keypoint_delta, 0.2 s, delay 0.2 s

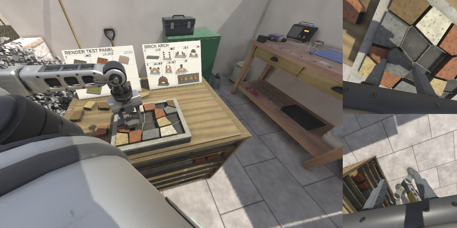R 489 289 -68, 0 100 -1, 13 -1 -99, 58. L -173 380 327, -1 100 0, 85 1 53, 55. Base. Head 37 47. Camera 496, 0 73 68, 100 0 0

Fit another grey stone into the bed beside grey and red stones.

R500500500 L505501497495499490507499509 B500500500
